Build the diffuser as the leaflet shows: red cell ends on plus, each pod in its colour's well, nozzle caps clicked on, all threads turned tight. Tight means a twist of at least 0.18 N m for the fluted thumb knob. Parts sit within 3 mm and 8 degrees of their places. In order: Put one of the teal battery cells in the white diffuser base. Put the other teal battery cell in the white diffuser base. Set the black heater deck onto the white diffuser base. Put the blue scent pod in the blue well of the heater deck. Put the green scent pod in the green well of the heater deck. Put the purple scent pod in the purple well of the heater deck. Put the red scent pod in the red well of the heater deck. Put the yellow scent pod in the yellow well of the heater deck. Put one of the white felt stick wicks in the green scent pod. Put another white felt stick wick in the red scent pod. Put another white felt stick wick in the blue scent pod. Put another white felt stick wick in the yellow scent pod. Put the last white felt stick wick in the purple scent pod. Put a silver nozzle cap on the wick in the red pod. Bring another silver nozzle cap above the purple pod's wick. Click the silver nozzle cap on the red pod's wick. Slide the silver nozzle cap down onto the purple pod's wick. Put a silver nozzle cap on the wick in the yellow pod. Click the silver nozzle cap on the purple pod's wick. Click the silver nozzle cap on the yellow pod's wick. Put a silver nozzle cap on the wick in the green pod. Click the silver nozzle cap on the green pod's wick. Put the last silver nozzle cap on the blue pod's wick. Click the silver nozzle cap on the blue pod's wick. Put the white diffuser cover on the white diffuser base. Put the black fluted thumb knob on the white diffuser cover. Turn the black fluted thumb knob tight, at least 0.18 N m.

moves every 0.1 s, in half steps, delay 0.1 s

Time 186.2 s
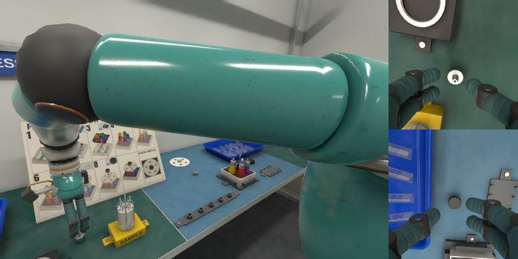C516 R584575479499600500572501430028t500476646i512522647m488522647e652500452 L428593347504600496429505570029t500523646i512478647m488477647e469501298

hold
L501510506
L503518511
L502526508e500510516
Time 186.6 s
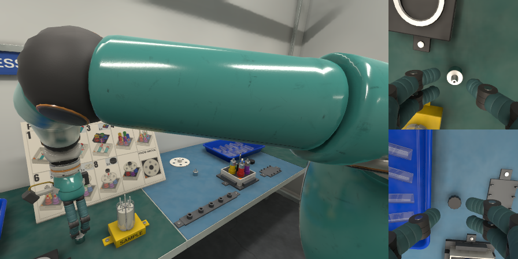C516 R584575479499600500572501430028t500476646i512522647m488522647e652500452 L429595348504600496429505570029t500523646i512478647m488477647e469503300

L502530501t500496500i500504500m500504500e499512513
L502530501t500497499i500503499m500502499
L500524500t500493498i500506498m500505499
L498514499t500499500i500501500m500501500
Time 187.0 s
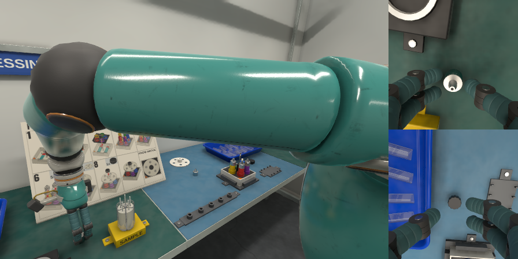C516 R584574479499600500572501430028t500476646i512522647m488522647e652500452 L429601348504600496429505570023t500520645i512481646m488480646e469505302

Lt500495499i500504499m500504499
Lt500501501i500499501m500501501
Lt500498500i500502500m500502500
Lt500494498i500505499m500505499
Lt500488496i500509497m500509497
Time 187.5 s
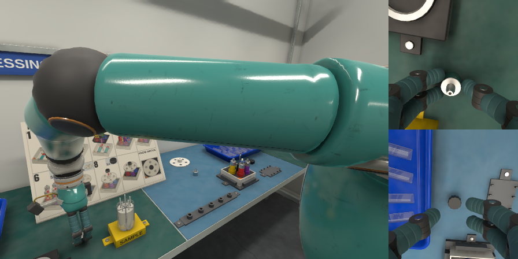C516 R584575479499600500572501430028t500476646i512522647m488522647e652500452 L429602348504600496429505570018t500517645i512483646m488482646e469506302

Lt500489496i500509497
Lm500509497
hold
Lt500490496
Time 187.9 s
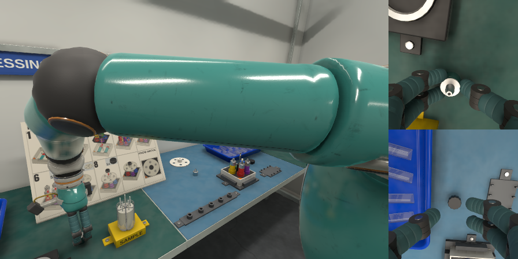C516 R584575479499600500572501430028t500476646i512522647m488522647e652500452 L429602348504600496429505570014t500515644i512485646m488484646e469506302

hold
hold
L503466502
L507428507
L515406514500504500500
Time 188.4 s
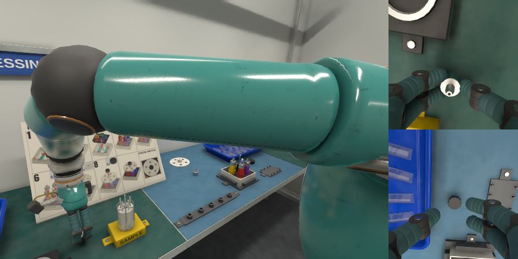C516 R584575479499600500572501430028t500476646i512522647m488522647e652500452 L429597349503600496429505570013t500515644i512485646m488484646e469501300

L529402522499510497500
L541404532498518499500
L552414541500528500500
L564428549500534500500e509458508
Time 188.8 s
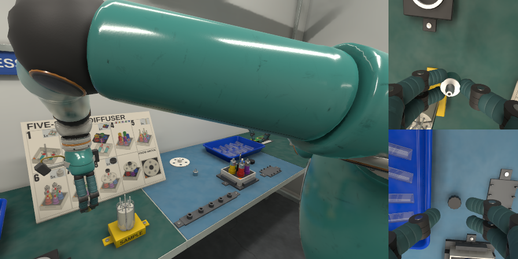C516 R584575479499600500572501430028t500476646i512522647m488522647e652500452 L437576354503600496437505577013t500515644i512485646m488484646e471490297

L572438556498538499500e510462522
L577450561498542499500
L581460564499544497500
L585470564499546497500
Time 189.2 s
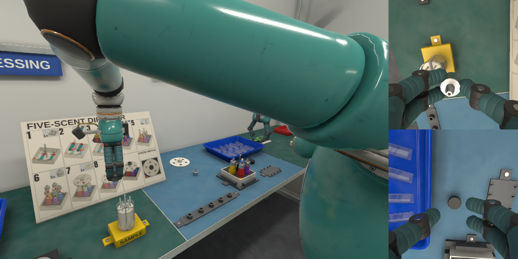C516 R584575479499600500572501430028t500476646i512522647m488522647e652500452 L453563367501600495463505593013t500515644i512485646m488484646e473484303

L586476567500546500500
L588484568500546500500
L588488568500546500500e516488562
L588494568500546500500e520488566
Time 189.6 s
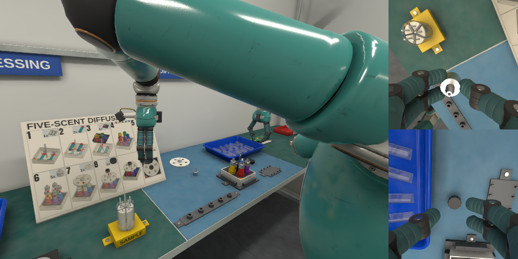C516 R584575479499600500572501430028t500476646i512522647m488522647e652500452 L472558382499600494498506600013t500515644i512485646m488484646e476481315

L589498569501548498500e523496570
L588504568501548498500e526502572
L586506567500546500500
L588510568500546500500
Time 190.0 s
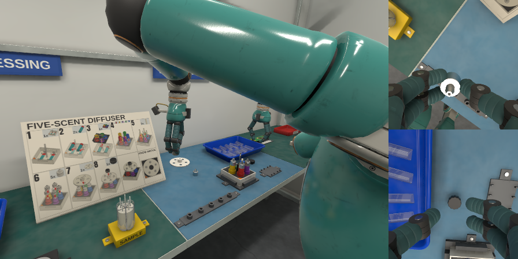C516 R584574479499600500572501430028t500476646i512522647m488522647e652500452 L491558397497600495534506594013t500515644i512485646m488484646e482481331

L589514566500548500500
L586516567501548498500
L586518567503546499500
L587522565502546501500
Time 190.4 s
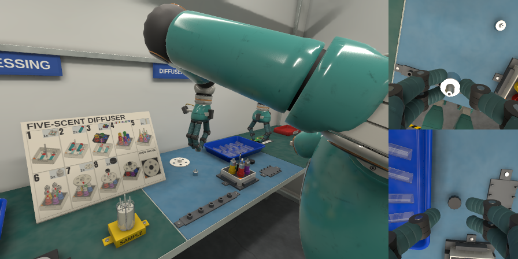C516 R584575479499600500572501430028t500476646i512522647m488522647e652500452 L510561412496600496565506575013t500515644i512485646m488484646e491485348

L587524565502546501500
L584528566502546501500e569526568
L582530565500546500500e573528564
L583536563501544498500
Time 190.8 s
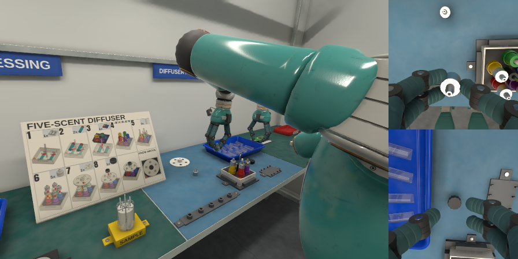C516 R584575479499600500572501430028t500476646i512522647m488522647e652500452 L530567427494600498588507547013t500515644i512485646m488484646e506492364

L578542560503540499500
L565546551502530501500
L548548536502516501500
L525530517503506499500
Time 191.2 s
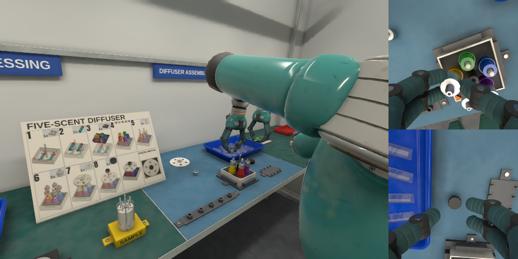C516 R584574479499600500572501430028t500476646i512522647m488522647e652500452 L545576439493600499597507523013t500515644i512485646m488484646e522502374

L506508506
L499500502
hold
hold
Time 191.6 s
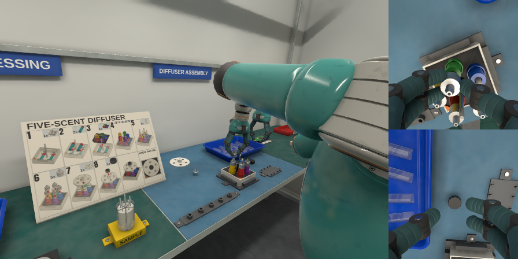C516 R584575479499600500572501430028t500476646i512522647m488522647e652500452 L547579441494600500597506522013t500515644i512485646m488484646e523503374

L500504500497500501500
L498510499
L500514500497500501500
L499516502
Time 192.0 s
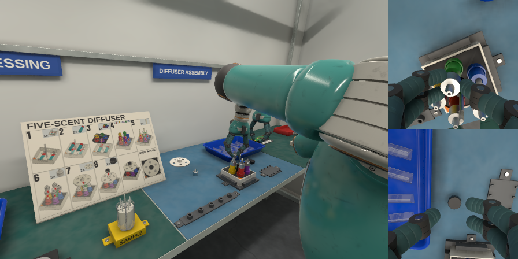C516 R584575479499600500572501430028t500476646i512522647m488522647e652500452 L547581441493600498597507522013t500515644i512485646m488484646e524505374

L500518500
L500516500
hold
L500502500
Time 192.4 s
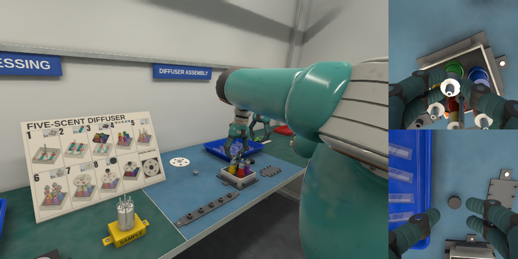C516 R584575479499600500572501430028t500476646i512522647m488522647e652500452 L547584441493600498597507522013t500515644i512485646m488484646e525507375

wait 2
Lt500495499i500504499m500505499
Lt500501500i500501500m500501500
Lt500501500i500498500m500498500
Lt500502500i500497500m500497500
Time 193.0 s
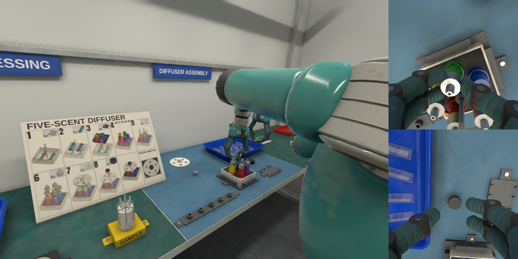C516 R584575479499600500572501430028t500476646i512522647m488522647e652500452 L547584441493600498597507522015t500516645i512485646m488483646e525507375

Lt500502500
Li500498500m500498500
Lt500502500m500499500
Lt500503500i500498500
L500490500m500499500
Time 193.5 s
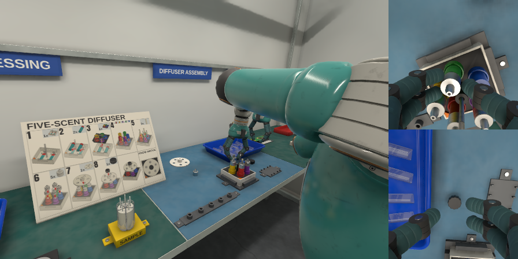C516 R584575479499600500572501430028t500476646i512522647m488522647e652500452 L547584441493600498597507522021t500519645i512482646m488480646e525507375

L500470500t500502501i500498501
L500466500t500497501i500503501m500504501
L502480501
L503492502t500495500i500505500
